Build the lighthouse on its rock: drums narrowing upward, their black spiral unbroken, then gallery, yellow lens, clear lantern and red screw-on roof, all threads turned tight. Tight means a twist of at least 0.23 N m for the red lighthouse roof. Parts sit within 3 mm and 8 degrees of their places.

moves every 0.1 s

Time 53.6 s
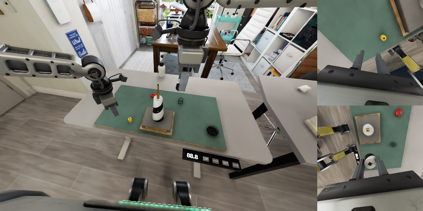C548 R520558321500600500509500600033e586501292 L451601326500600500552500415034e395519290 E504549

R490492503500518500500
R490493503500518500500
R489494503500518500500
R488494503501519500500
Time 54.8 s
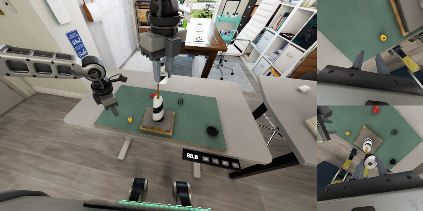C548 R505554325500600500579499561033e569494294 L451601326500600500552500415034e395519290 E504549

R491501503500508501500
R494502502
R498501501500501500500
hold
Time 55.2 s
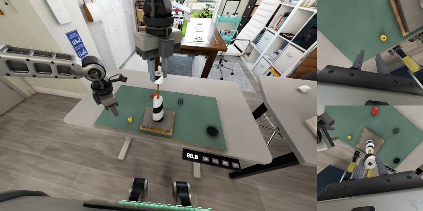C548 R501554326500600500585500552033e567495294 L451601326500600500552500415034e395519290 E504549

hold
R500503500
R499506500
R499508500
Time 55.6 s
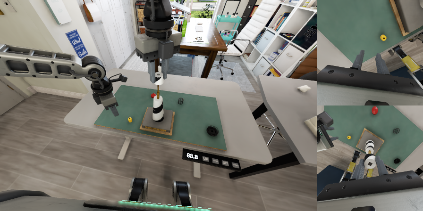C548 R501556326500600500585500552033e567495295 L451601326500600500552500415034e395519290 E504549

R500509500
R500515500
R500521500
R500526500
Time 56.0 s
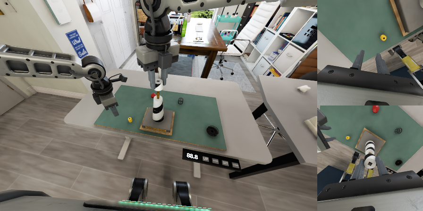C548 R501563326500600500585500552033e567498296 L451601326500600500552500415034e395519290 E504549

R501528500
R501526501
R501523502
R501515502
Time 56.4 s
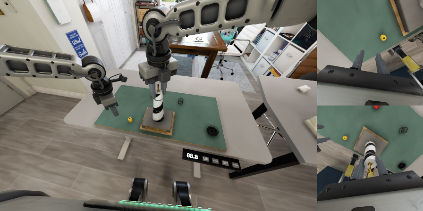C548 R501574325499600500585501552033e567502298 L451601326500600500552500415034e395519290 E504549

R501508503
R501503502 L500500500
hold
hold
R501502502500500500516
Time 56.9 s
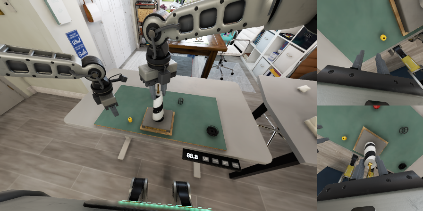C548 R501575326500600500585500552033e566503299 L451601326500600500552500415034e395519290 E504549

hold
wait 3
R500499500
hold
R500499500
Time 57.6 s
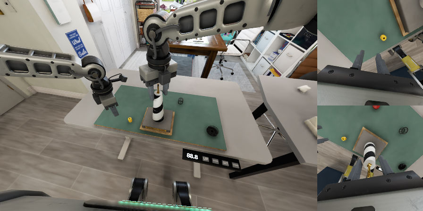C548 R501575326500600500585500552049e567503299 L451601326500600500552500415034e395519290 E504549

R500496500 L504500500
R500490500 L510500499500499500500
R500481500 L518501498500497500500
R500470500 L526504497500495500500
